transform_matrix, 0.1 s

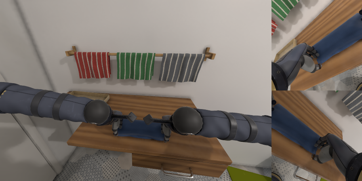R 459 -96 833, 0 1 -100, 100 -1 0, 29, tips 15 25 124, 21 69 125, 4 69 125, -12 69 122, -28 70 109. L 470 123 834, 0 0 -100, -100 5 0, 28, tips 15 -25 124, 21 -68 125, 4 -68 125, -13 -68 121, -28 -71 109. Base. Head 5 28. Camera 141 8 1227, 88 8 -47, 9 -100 0
right matrix: 0.015 1.000 0.001 0.459 1.000 -0.015 0.007 -0.096 0.007 0.001 -1.000 0.833; gripper: 0.029; thumb: 0.015 0.025 0.124; index: 0.021 0.069 0.125; middle: 0.004 0.069 0.125; ring: -0.012 0.069 0.122; little: -0.028 0.070 0.109
left matrix: -0.050 -0.999 0.000 0.470 -0.999 0.050 0.000 0.123 0.000 -0.001 -1.000 0.834; gripper: 0.028; thumb: 0.015 -0.025 0.124; index: 0.021 -0.068 0.125; middle: 0.004 -0.068 0.125; ring: -0.013 -0.068 0.121; little: -0.028 -0.071 0.109
base: 0.000 0.000 0.000
head: 0.088 0.489

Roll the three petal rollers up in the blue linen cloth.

right matrix: 0.014 1.000 0.000 0.458 1.000 -0.014 0.006 -0.096 0.006 0.000 -1.000 0.833; gripper: 0.028; thumb: 0.015 0.026 0.124; little: -0.027 0.071 0.109
left matrix: -0.050 -0.999 0.000 0.469 -0.999 0.050 0.000 0.123 0.000 0.000 -1.000 0.834; index: 0.021 -0.069 0.125; middle: 0.004 -0.069 0.125; ring: -0.013 -0.069 0.121
